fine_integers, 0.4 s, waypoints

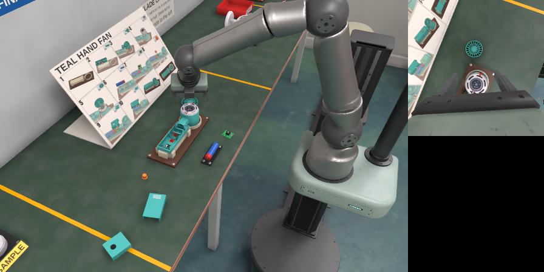R 92 -487 101, -37 -19 -91, -46 89 0, 85. Base. Camera 880 -61 775, -65 -31 -69, -43 90 0
9184,-48701,10055,6392,-26394,1437,8522,0,0,0

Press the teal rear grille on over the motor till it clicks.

3451,-51105,6657,12531,-24182,2927,8501,-13,-1,0
